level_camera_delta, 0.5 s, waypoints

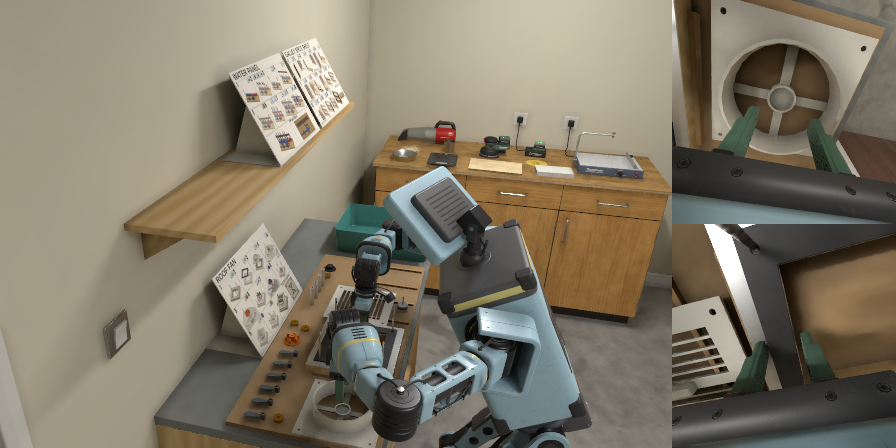R 108 1084 1565, -1 100 -1, -25 -1 -97, 39. L 34 1039 1210, -1 100 0, -26 -1 -97, 58. Base. Camera 1141, 1 42 91, 100 -2 0

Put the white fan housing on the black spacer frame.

R500488503499500500501 L501516502499499500500 B500500500
